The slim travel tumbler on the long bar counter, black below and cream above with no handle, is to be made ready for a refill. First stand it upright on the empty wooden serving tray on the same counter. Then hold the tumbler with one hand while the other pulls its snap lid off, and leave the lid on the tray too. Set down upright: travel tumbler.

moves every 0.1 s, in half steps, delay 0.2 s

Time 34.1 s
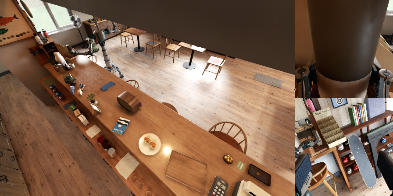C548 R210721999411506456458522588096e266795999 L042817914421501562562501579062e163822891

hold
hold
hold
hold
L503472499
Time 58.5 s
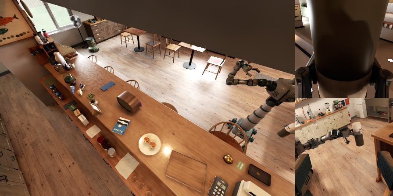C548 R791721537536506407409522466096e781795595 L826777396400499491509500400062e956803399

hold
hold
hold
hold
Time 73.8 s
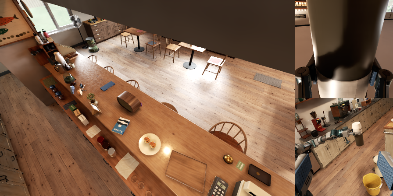C548 R999721000400506496498522597096e999795000 L887777000524499597403500524062e846803000

hold
B499503498
B498510494
B497518490
B496526485
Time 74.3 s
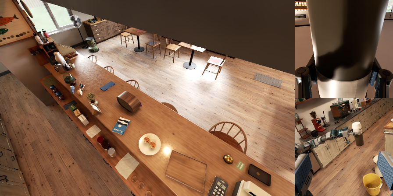C548 R999721000400506497498522597096e999795000 L887777000524499597403500524062e845803000

B494534481
B493541477
B492547473
B492552469
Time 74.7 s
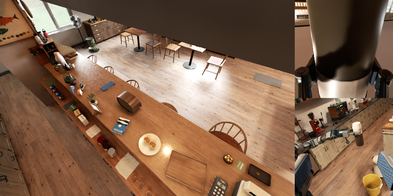C548 R999721000400506501502522597096e999794000 L884777000528500596404500528062e836802000

B491557466
B491561464
B490564462
B490567460
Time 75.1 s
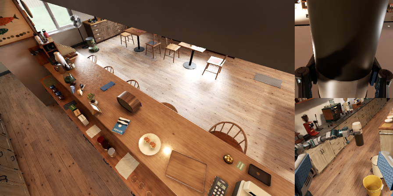C548 R999721000401506510511522597096e999794000 L874777000537499593407500537062e816802000

B489569459
B489570459
B490569460
B490567461
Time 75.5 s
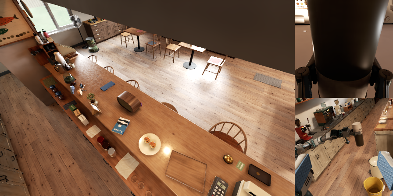C548 R999721000403506522523522595096e999794000 L863777000548499588412500548062e791802000

B490565462
B490562464
B491557466
B492552469
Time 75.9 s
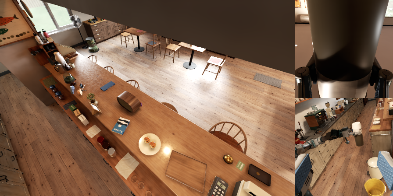C548 R979721000406506534534522591096e999795000 L850777000558499581419500558062e767803000

B493547473
B493540477
B494533480
B496526485
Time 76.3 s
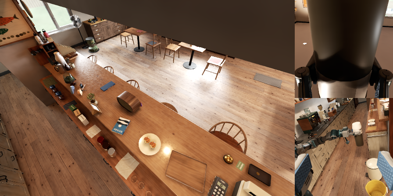C548 R961721000410507542543522588096e999795000 L840777000566499575425501566062e748803000

B497518490
B498509494
B500504497
B500506498
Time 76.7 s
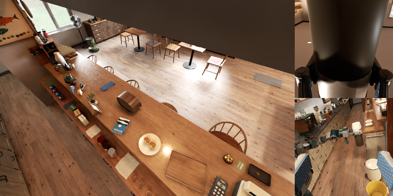C548 R952721000412507547547522585096e999795000 L834777000569499572428501569062e739803000

B500512495
B501520492
B501527489
B501534486
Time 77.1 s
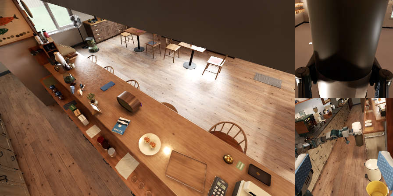C548 R953722000412506548548523585096e997795000 L836777000570500571429500570062e736803000

B501540483
B502546481
B502550479
B502554477
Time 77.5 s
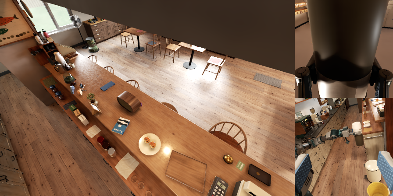C548 R940721000414506551551522583096e984794000 L826777000573500568432500573062e723802000

B502558475
B503562473
B503566472
B503569471
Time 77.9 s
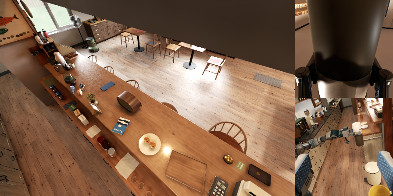C548 R922721000418506556556522580096e960794000 L814777000577499564436500577062e704802000

B503571470
B503572469
B503572469
B503571470
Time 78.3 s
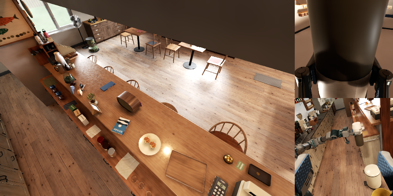C548 R897721000423506563563522575096e931794000 L798777000582499557443500582062e682802000

B503570471
B503568471
B503565472
B503562473
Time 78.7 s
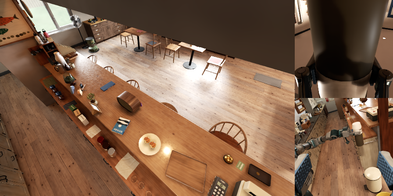C548 R866721000430506571570522568096e900795000 L779777000588499548452500588062e660803000

B503559475
B502555477
B502550479
B502545481
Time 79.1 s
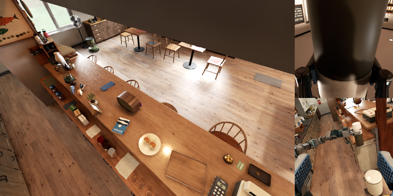C548 R843721000436506577576522561096e872795000 L765777002591499541459500591062e643803000

B501539484
B501532486
B501525489
B501519492
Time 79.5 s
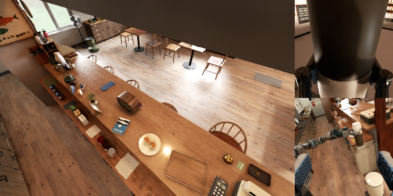C548 R825721000441507580579522557096e852795000 L755777010594499535465501594062e631803000

B500512495
hold
B500504499
B501508499
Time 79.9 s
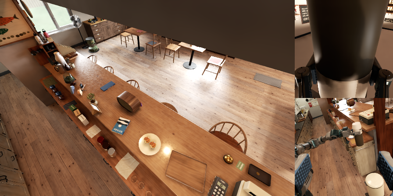C548 R818721000443507582581522555096e843795000 L751777013595499533467501595062e627803000

B501515498
B502522497
B503530496
B503536495
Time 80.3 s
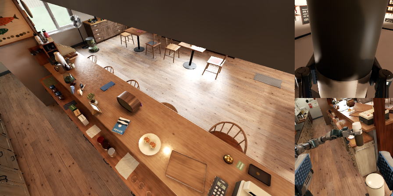C548 R818722000443506582581522555096e840795000 L752777014595500532468500595062e624803000

B504541494
B504545493
B505549492
B505554491
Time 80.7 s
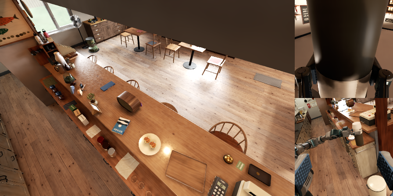C548 R804721000444506583582522553096e827794000 L740777023595499531469500595062e611802000

B506558491
B506562491
B506566490
B506569490
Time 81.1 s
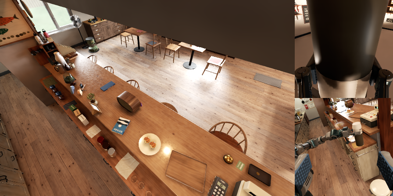C548 R785721000446506584583522551096e807794000 L724777035596499528472500596062e596802008

B507570490
B507571489
B507572489
B507572489
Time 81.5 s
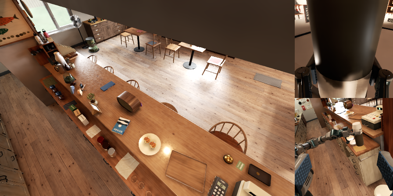C548 R761721000449506586585522549096e782794000 L704777052597499526474500597062e576802029

B507571489
B507570490
B507568490
B506565490
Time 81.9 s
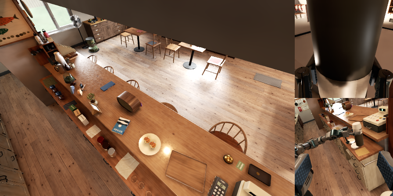C548 R740721000452506587586522546096e756795000 L687777069597499523477500597062e556803052

B506562491
B506559491
B505555492
B504550493
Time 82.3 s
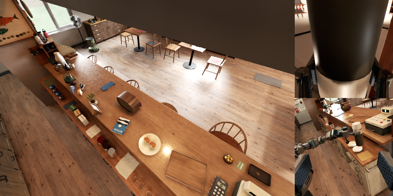C548 R715721000455506589587522543096e732795000 L667777089598499519481500598062e538803073

B504545493
B504539494
B503533495
B502527496
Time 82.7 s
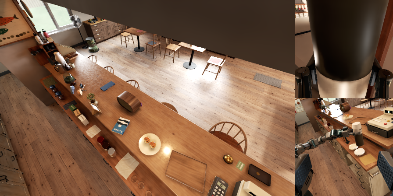C548 R698721000457507590589522541096e714795000 L653777103599499517483501599062e524803090

B502521497
B502515498
B501508499
B500504499
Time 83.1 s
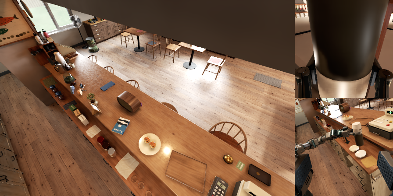C548 R689721000458507590589522540096e705795000 L646777111599499516484501599062e517803100

B501506500
B502512500
B502520500
B503528500
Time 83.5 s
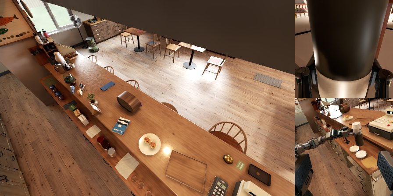C548 R688721000458506591589522540096e702795000 L645777112599499515485500599062e515803102

B504535500
B505541500
B506546500
B507550500
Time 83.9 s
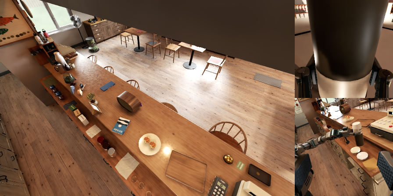C548 R681721000458506591589522540096e695794000 L638777120599500516484500599062e506802110

B507554500
B508559501
B508563501
B509566500
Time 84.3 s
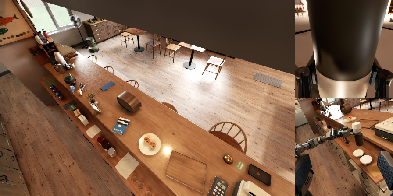C548 R665721000458507591589522540096e679794000 L622777138599499516484500599062e491802127

B509569500
B509571500
B509571500
B509571500
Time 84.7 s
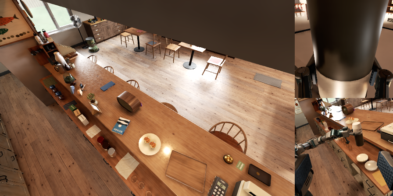C548 R646721021458506590589522540096e660794000 L602777159599499516484500599062e471802148

B509570501
B509569501
B509567500
B508564500
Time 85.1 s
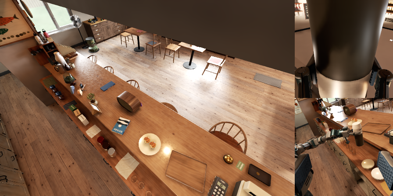C548 R623721044458506590589522540096e638795000 L580777182599499516484500599062e450803171

B508560500
B507556500
B506551500
B506546500
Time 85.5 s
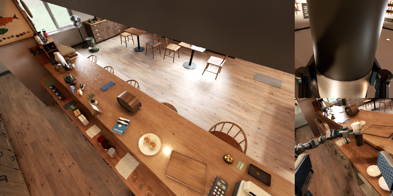C548 R604721066458507590589522540096e619795008 L561777203599499516484501599062e431803192

B506540501
B504534501
B503528500
B503521500
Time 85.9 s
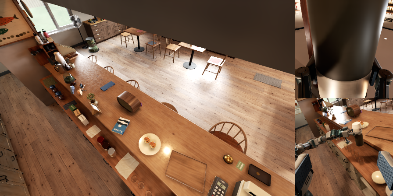C548 R589721081458507590589522540096e605795023 L546777219599499516484501599062e417803207

B502513500
B501506500
hold
hold
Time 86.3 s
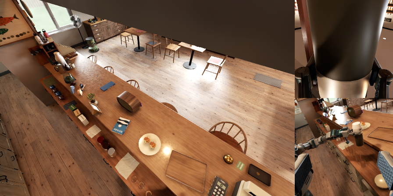C548 R583721088458507590589522540096e598795030 L539777226599499516484501599062e411803214

hold
hold
hold
hold
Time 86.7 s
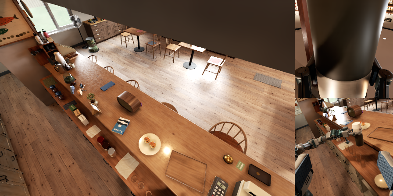C548 R584721087458506590589522540096e598795031 L540777225599499516484500599062e411803214

L496496501 B502503500
L496496499 B506510500
B511519500
B517529500
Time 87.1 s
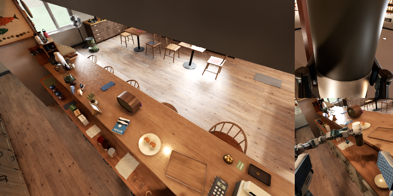C548 R584721088458506590589522540096e598795031 L540777226599499516484500599062e410803215

B522538499
B526545499
B529550500
B532553500
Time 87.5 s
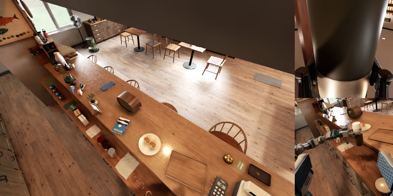C548 R580721100458506590589522540096e594794043 L536777237599500516484500599062e404802228

B533555499
R504498495 B534556499
B533556500
B532554500
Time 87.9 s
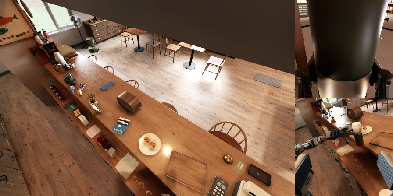C548 R570721123458507590589522540096e584794068 L527777261599499516484500599062e395802253

B530550500
B526544500
B522538500
B518530500
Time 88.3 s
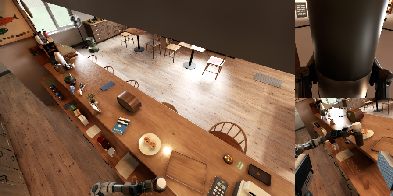C548 R560721153458507590589522540096e575795095 L517777290599499516484501599062e387803279

B512521499
B506511500
hold
hold
